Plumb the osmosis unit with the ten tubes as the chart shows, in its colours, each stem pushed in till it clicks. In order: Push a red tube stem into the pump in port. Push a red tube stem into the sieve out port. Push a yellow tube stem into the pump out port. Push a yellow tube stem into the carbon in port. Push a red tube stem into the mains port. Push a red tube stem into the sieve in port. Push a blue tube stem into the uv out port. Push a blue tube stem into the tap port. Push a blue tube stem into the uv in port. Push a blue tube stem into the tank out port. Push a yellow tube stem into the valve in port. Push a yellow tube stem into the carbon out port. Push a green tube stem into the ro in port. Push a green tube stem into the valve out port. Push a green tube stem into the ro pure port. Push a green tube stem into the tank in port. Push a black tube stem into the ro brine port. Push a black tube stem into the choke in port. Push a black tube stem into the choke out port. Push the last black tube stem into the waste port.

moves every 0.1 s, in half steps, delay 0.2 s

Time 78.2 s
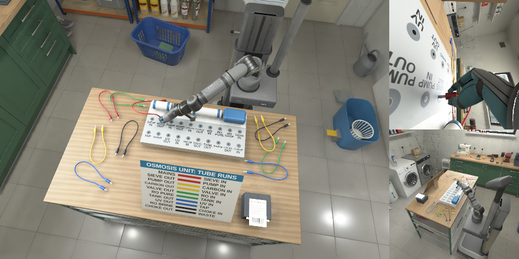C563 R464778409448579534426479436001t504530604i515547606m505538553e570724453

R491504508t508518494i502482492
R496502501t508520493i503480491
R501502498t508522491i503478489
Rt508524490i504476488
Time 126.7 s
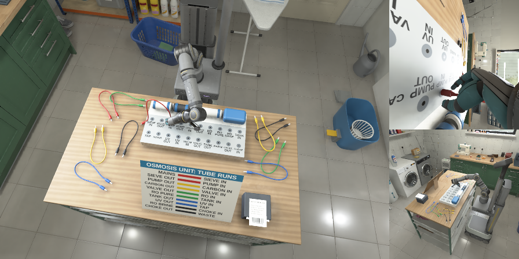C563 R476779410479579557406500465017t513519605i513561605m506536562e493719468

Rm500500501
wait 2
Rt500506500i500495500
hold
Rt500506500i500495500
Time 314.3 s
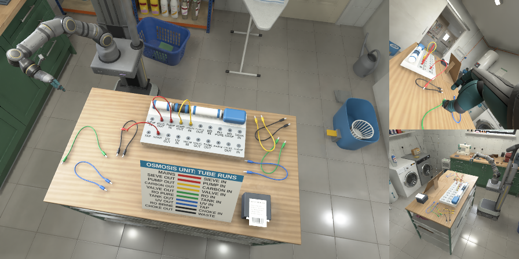C563 R346736428542590484571457445017t513519604i513561605m506536562e337720518

B500488519
B500483526
B500478533
B501474540
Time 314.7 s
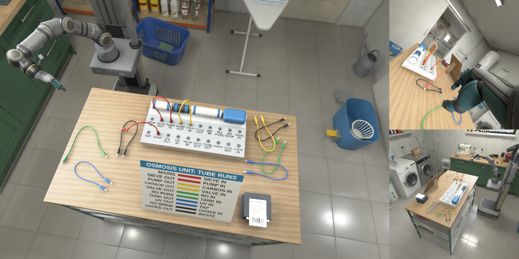C563 R348736428542590486573457447017t513519604i513561605m506536562e335720517

B502470547
B502465553
B502461559
B502457565
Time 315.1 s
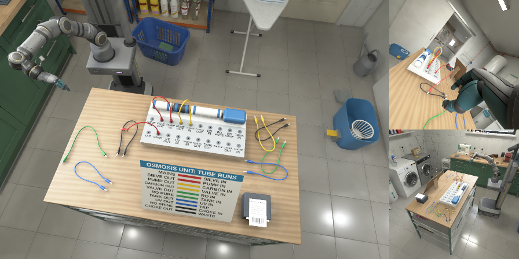C563 R354736428543590491579457456017t513519604i513561605m506536562e330720514

B503454570
B503451575
B504448579
B504445583
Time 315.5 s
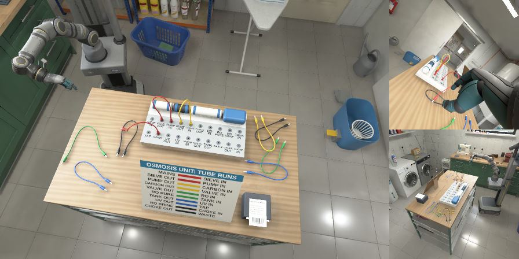C563 R362736429544590499586457471017t513519604i513561605m506536562e323720510

B504443586
B505442589
B505441591
B505440592
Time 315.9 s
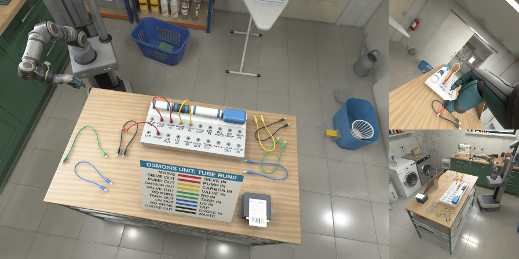C563 R371736432543590509590457491017t513519604i513561605m506536562e315720502

B505439593
B505439593
B505439593
B505440592
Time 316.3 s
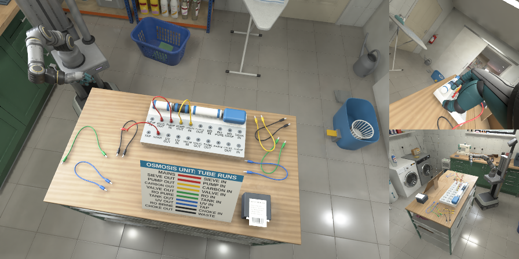C563 R381736439540590520589457514017t513519604i513561605m506536562e309720492

B505441590
B505443587
B504444584
B504447581
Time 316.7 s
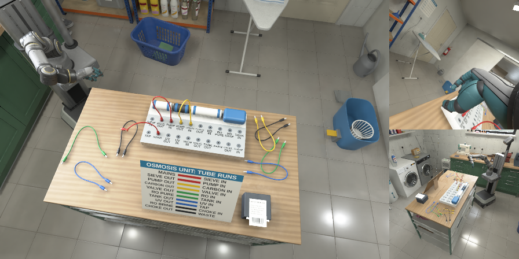C563 R389736447534590529583457536017t513519604i513561605m506536562e306720481

B504449578
B504452573
B503455568
B502459562
